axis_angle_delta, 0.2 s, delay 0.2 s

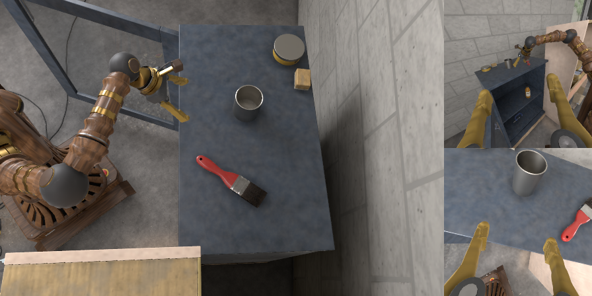R 524 -386 593, 50 -37 -78, -60 -80 1, 100. L 401 109 726, 25 -96 -12, -95 -27 14, 100. Camera 262 -775 1492, 27 22 -94, 76 -64 7

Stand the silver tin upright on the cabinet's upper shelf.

right position: 7.3 -5.3 5.9; rotation: 0.27 0.30 0.91 2.2
left position: 0.0 0.0 0.0
